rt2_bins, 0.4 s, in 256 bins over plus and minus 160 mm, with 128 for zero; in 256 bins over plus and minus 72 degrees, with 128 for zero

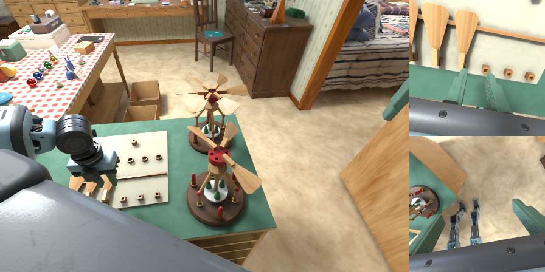R 490 -234 408, 0 0 -100, 0 -100 0, 110. L 293 420 103, 0 0 -100, 46 -89 0, 30. Base. Camera 123 31 617, 65 26 -71, 38 -93 0

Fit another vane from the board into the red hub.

0 128 128 128 128 128 128 0 118 146 101 129 128 131 186 128 128 128
